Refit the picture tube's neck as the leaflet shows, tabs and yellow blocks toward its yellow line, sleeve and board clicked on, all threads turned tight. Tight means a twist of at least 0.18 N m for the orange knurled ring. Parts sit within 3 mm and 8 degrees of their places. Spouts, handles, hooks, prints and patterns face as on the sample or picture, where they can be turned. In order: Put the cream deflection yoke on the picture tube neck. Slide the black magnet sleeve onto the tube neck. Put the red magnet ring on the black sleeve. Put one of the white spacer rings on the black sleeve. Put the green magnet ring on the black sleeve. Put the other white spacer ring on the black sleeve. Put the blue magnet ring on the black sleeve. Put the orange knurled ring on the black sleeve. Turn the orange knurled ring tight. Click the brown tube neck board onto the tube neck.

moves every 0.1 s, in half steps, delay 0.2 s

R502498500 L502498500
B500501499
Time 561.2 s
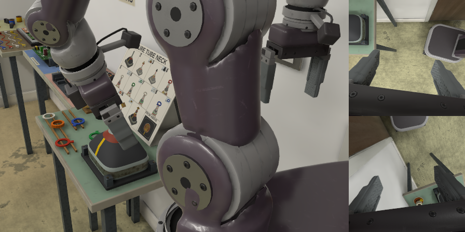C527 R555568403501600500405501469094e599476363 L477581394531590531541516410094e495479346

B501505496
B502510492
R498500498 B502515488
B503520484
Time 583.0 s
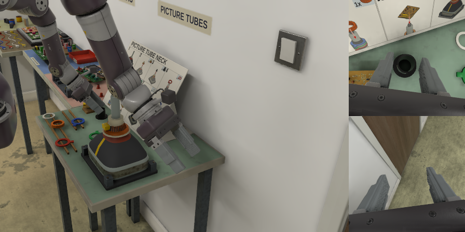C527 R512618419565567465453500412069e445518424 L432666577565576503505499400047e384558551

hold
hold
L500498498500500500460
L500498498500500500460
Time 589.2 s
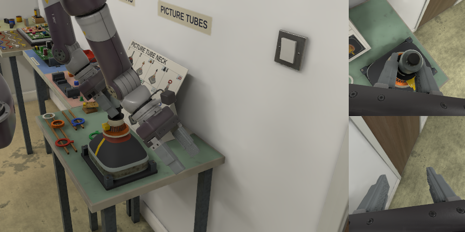C527 R512618419566567465453500412069e445518424 L462624493564576485478499402032e408514497

hold
hold
hold
L498492498500500500524
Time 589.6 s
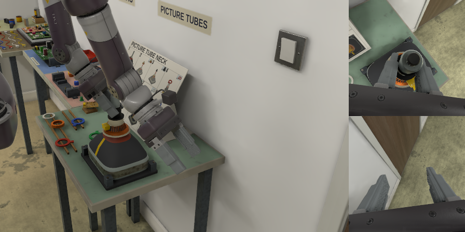C527 R512618419565567465453500412069e445518424 L462624493564576485478499402032e408513497

hold
hold
L498500498
hold
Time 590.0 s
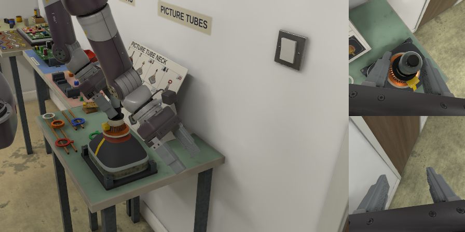C527 R512618419565567465453500412069e445518424 L462623493564576485478500402056e408513497

hold
hold
hold
hold
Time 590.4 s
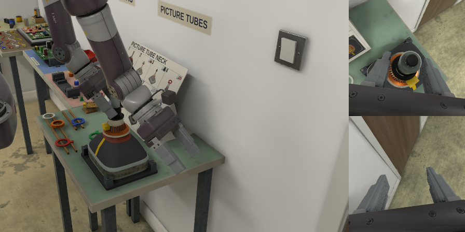C527 R512618419565567465453500412069e445518424 L462623493563576485478499402056e408513496

hold
L496498501
hold
hold
L498500500
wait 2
R486500511498494502504 L484486503500496500500
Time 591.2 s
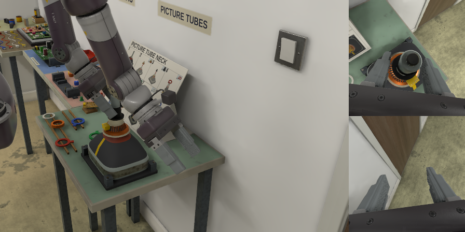C527 R512618419565567465453500412069e445518424 L462623493563576485478499402056e408513497

R472502524497486507500 L467474509500490500500
R455504538498476511500 L443472520500482500500
R443508549497470515500 L426478534500476500500
R438508556497466515500 L433482561500474500500
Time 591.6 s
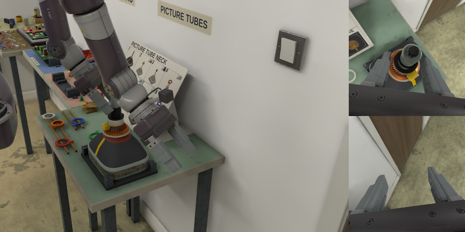C527 R507619424565570471462497408073e442517425 L455620496564576490486499401056e403508497

R438510556497464515500 L451486586500474500500
R438512556495464515500 L462488598500472502500
R438512556495464515500 L467488603500472502500
R438510556497464515500 L467488603500472500500
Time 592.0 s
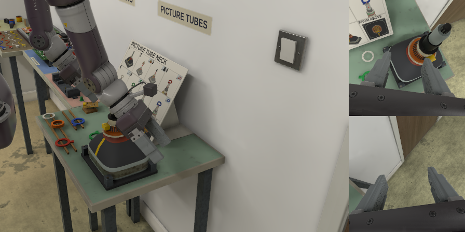C527 R494621436563576485488491401073e436514427 L443616513565576503505499400056e394505504

R436508555499464515500 L465486606502472500500
R436508555499464513500 L465486606502472502500
R438510554496464511500 L467488603502472502500
R438510554496462511500 L467488605502472500500
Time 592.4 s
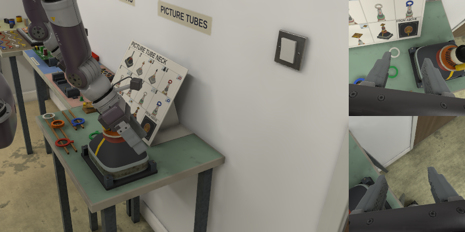C527 R480623448557582500516489402073e430512430 L436614536563576516525499403056e387503514

R436510557498462511500 L466488601500472500500
R436510557498462511500 L472490580500478502500
R436508555498462511500 L479492556502484502500
R436508553500462510500 L490494529
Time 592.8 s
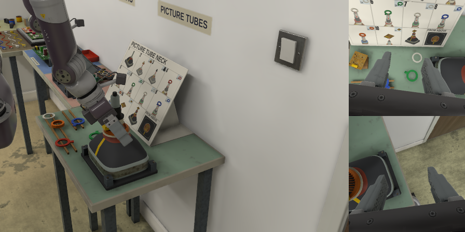C527 R467626461550586512543488410073e425511433 L429612556559576527543498410056e382503521

R436508555500462510500
R436508555500462508500 L500496500
R436508555500462508500
R434508555502462508500
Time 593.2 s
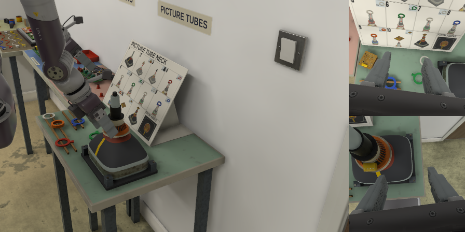C527 R453628473539589523567490426073e420512436 L428611560558576529546499411056e381503522

R434506555501460506500
R434506555501460506500
R434508553504462507500
R434508553504462507500
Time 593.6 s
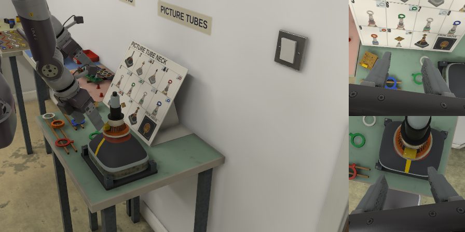C527 R439630485527591533585493448073e416514439 L428611560558576529546500411056e381503522

R434504555503460505500
R434504553503462505500
R434506553505462505500
R434506553505460505500
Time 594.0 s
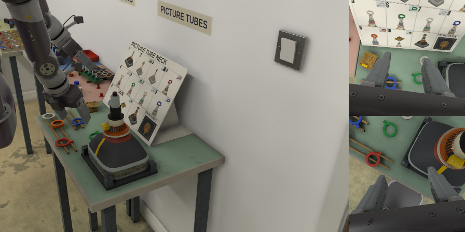C527 R425632496513591539596497474073e412518441 L428611560558576530546500411056e381503522

R434504553505460505500
R433504551505462505500
R437506550507462505500
R447514546507462505500
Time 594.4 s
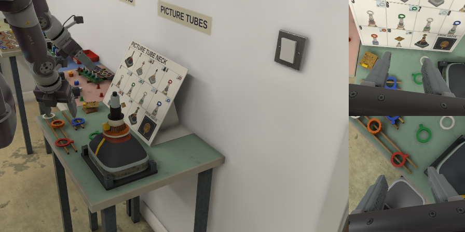C527 R411634508499590544600500502073e408526442 L428611560558576530546500411056e381503522

R455522540507462505500
R470534531509462504500
R487544523511462504500
R501552516511462504500
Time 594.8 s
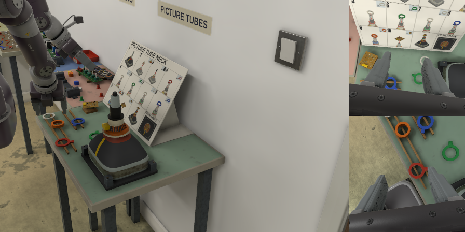C527 R401640517484588545595502530073e408536446 L428611560558576530546500411056e381503522

R512562510511462504500e530570524 Le500500502
R518568508511464504500
R520568506511466504500e535572529 Le501500504
R517554503509472504500e533554528 Le501500506
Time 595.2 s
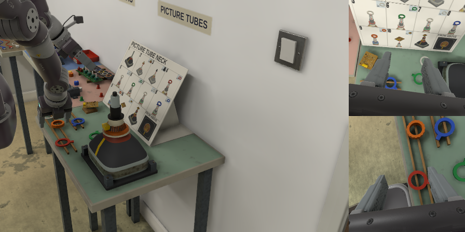C527 R402653520468584544583502556073e414551451 L428611560558576530546500411056e381503522

R512538499507480503500
R508518498
hold
R500498498502500500500
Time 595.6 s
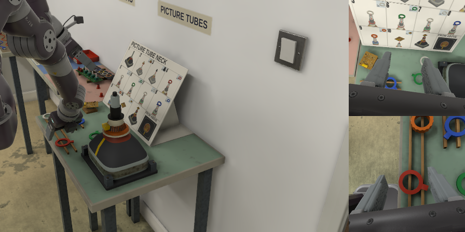C527 R405662520460581542573501568073e419560455 L428611560558576529546500411056e381502522

hold
hold
hold
hold
L501498496
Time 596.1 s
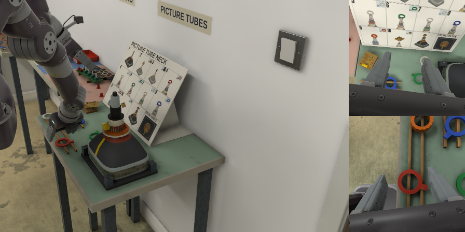C527 R405662520460581543573500568073e419560455 L428611560558576529546500411056e381502522

R502498498 L501498494
hold
hold
hold
R496508501
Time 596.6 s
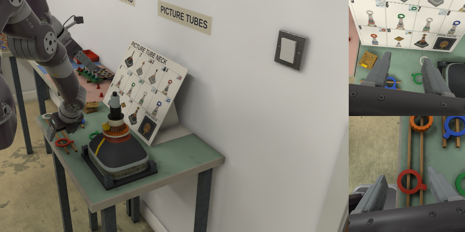C527 R406662520460581543573500568073e419560455 L428611560558576529546500411056e381502522

R495520503
R495526505
R495524505
R497516503
R498506500
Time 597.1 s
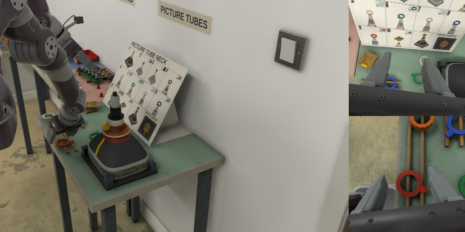C527 R405667522460581543573500568073e418565457 L428611560558576529546500411056e381502522

R500502498
hold
hold
R500498498500500500460
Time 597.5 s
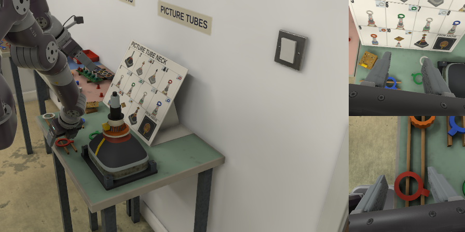C527 R404669522460581543573500568073e418566457 L428611560558576529546500411056e381502522

R500498498500500500460
R499498496500500500460
R496500493500500500490
R497500497500500500490
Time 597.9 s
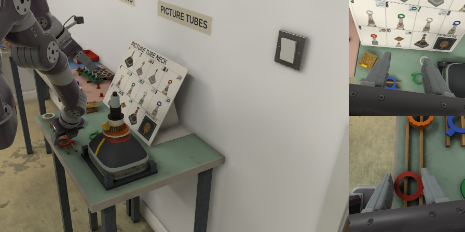C527 R405669522460581543573500568050e418566457 L428611560558576529546500411056e381502522

R499500496500500500490
hold
hold
hold
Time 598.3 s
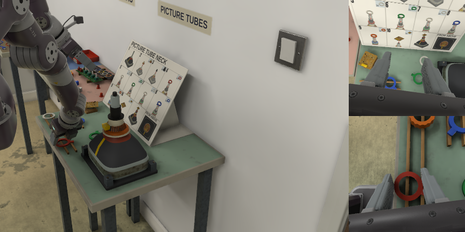C527 R404669522460581543573499568050e418566457 L428611560558576529546500411056e381502522

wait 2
R500492498498508500500
R502482498496516499500
R502474500498520498500
R504470499497524497500
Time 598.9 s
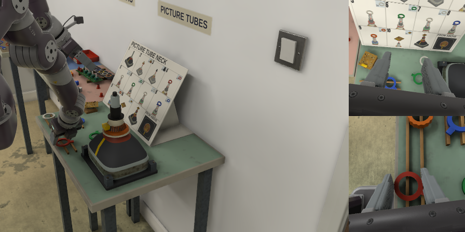C527 R405667522463582544577501564050e417564456 L428611560558576529546500411056e381502522

R509466496495528497500
R515466495495532497500
R522466489493534497500
R526466486493536497500
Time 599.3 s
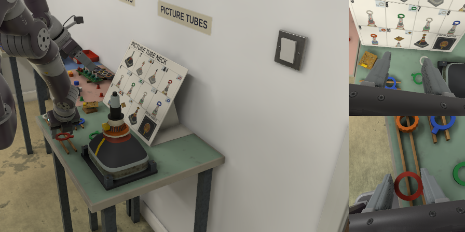C527 R407660522474584549589500546050e415556453 L428611560558576529546500411056e381502522

R530466485493538497500
R530466485493536497500
R528464486493536497500
R528464488493538497500
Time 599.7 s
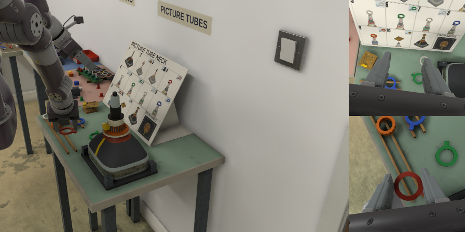C527 R413653519489586549598501520050e413547450 L428611560558576529546500411056e381502522

R528466488496538499500
R528466486496538499500
R529464484496538499500
R527464484496536499500
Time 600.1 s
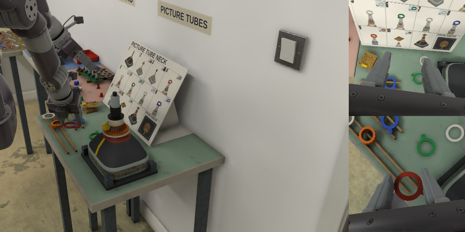C527 R419646517504588547600500491050e412538450 L428611560558576529546499411056e381502522

R528464486496538501500
R527464484496538501500
R527464484498538500500
R527464484498538498500
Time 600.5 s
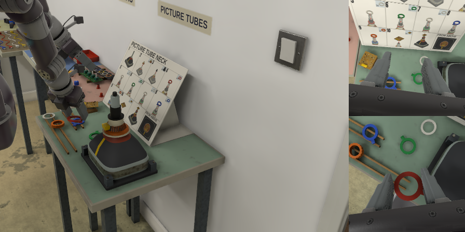C527 R425638514516590541593500463050e411529450 L428611560558576529546500411056e381502522

R527464484498538498500
R527464484500538500500
R527464484500538500500
R525464484500538498500
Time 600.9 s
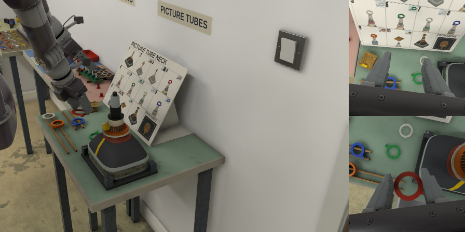C527 R431631511527590534579500438050e411523450 L428611560558576529546500411056e381502522

R525464484500538498500
R527464484502538498500
R527462484502536498500
R525462482501536496500
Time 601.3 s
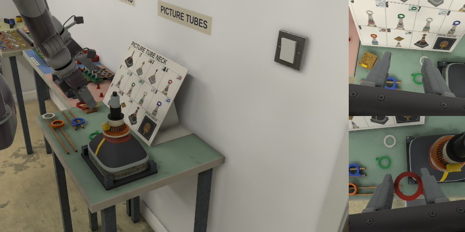C527 R437623507536590526558500418050e411518449 L428611560558576529546500411056e381502522

R525464482501538496500e498492492 Le500500502
R525464482501538496500
R527464482501538494500
R527464482501538494500
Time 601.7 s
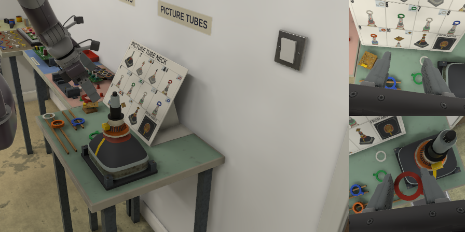C527 R443615504544588515532500405050e411515447 L428611560558576529546499411056e381502522

R525464482501538494500
R525462482501536494500
R526466480499538494500
R526470480498538492500
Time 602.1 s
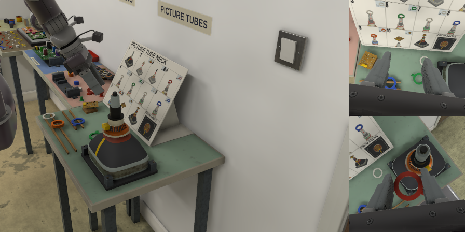C527 R449608501550586502504500400050e412513447 L428611560558576529546500411056e381502522

R530478479498538492500
R533488474498536492500
R535496474498536492500
R535500474498534492500
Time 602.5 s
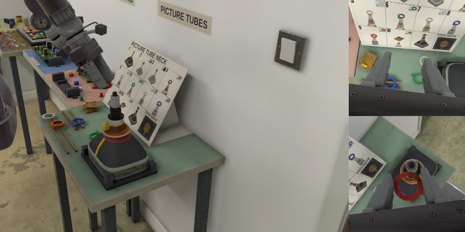C527 R456603496553584486476499403050e415514450 L428611560558576529546500411056e381502522

R528500480499528494500
R519500484499520496500
R510498490499510496500
hold
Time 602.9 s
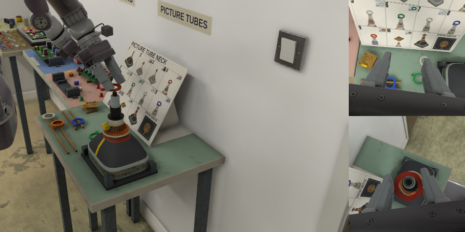C527 R462604492552581474455499411050e418516453 L428611560558576529546500411056e381502522

hold
hold
R500514498503500505500
R501530496504498509500
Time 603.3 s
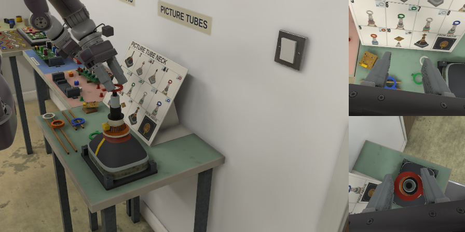C527 R463603492552581473454500411050e418517453 L428611560558576529546500411056e381502522

R503540495506498511500
R503546495509500514500
R501542496507500513500
R501532496506500511500
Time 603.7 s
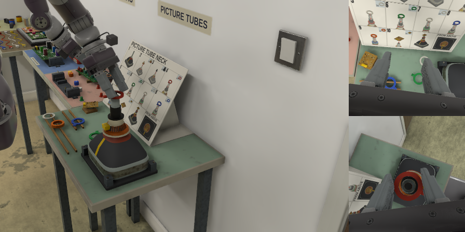C527 R463612492545586477455500411050e421519453 L428611560558576529546500411056e381502522

R500522498
R500512498
R496506499
R492506500500500498500
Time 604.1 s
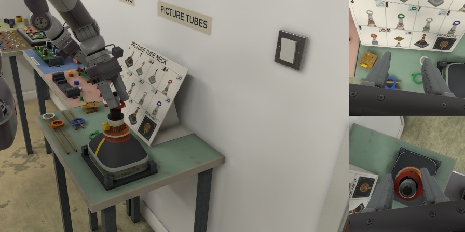C527 R463618492541589479455500411050e423521454 L428611560558576529546500411056e381502522

R494508499496500493500
R498508498493500487500
R498504500496500491500
hold
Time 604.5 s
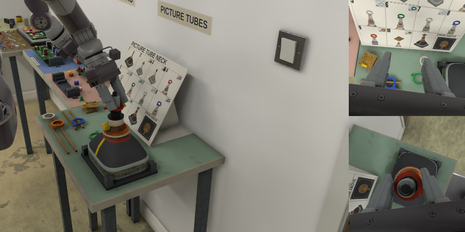C527 R463619492546586476455500411050e421524456 L428611560558576529546500411056e381502522

hold
R500510498499500496500
R500522498496500493500
R500528498496500493500
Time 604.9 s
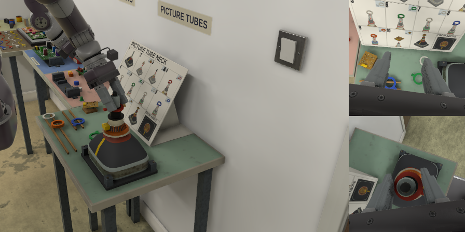C527 R463621492548584475454500411050e421526457 L428611560558576530546500411056e381502522

R500526498496498493524
R499514496
hold
hold
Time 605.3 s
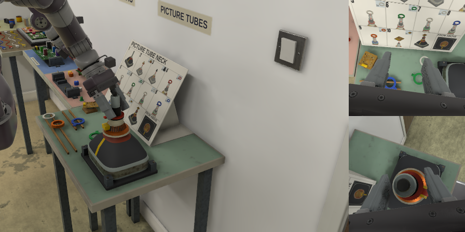C527 R463626492552581473455499411074e420531460 L428611560558576529546500411056e381502522

hold
R500500498
hold
hold
hold
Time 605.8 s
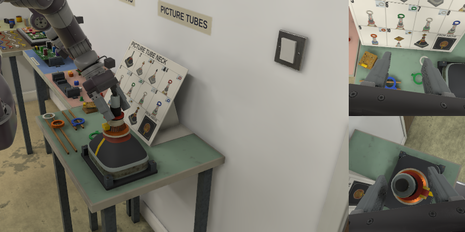C527 R463626492552581473455499411074e420531460 L428611560558576529546500411056e381502522

R494478499500506500500 L506512491497500505506
R488456501500510500500 L513532485494502511500
R488428501500516500500 L524556478492504518500
R489408498500522500500 L531572471489504525500
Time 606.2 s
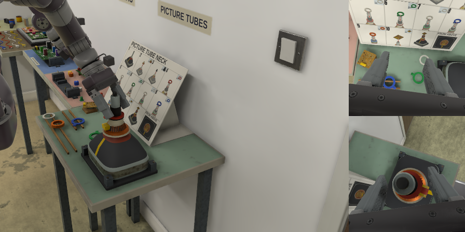C527 R461622492551581471452499412074e419528459 L430615559555579527545499411062e384504523

R494410493500522500500 L534580466486506530500
R502424481500522500500 L534582466487508527500
R519450457498522500500 L536582468494512518500
R537472433498522500500 L540580467499514504500
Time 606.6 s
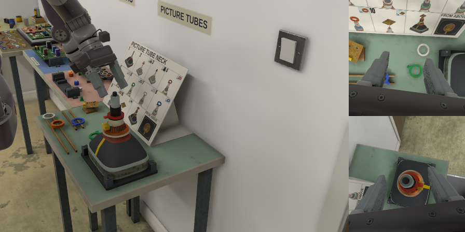C527 R460604491546581464439500421074e419519456 L437632553539591517541499409062e398515525

R547488416500524500500 L544578468504512489500
R554494409500524498500 L547576470509508476500
R555498404498524498500 L546572474512506469500
R553500405498524500500 L542568477512506469500
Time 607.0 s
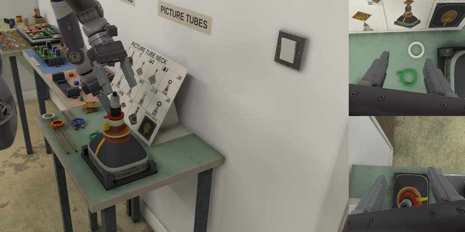C527 R470600475540581457426500432074e425513448 L447651546545588515533499406062e406533524

R552504407500524500500 L533554481511504475500
R551510405500524498500 L522534487508502482500
R551514405500524498500 L511514494504500489500
R549516406498524498500 L502502498
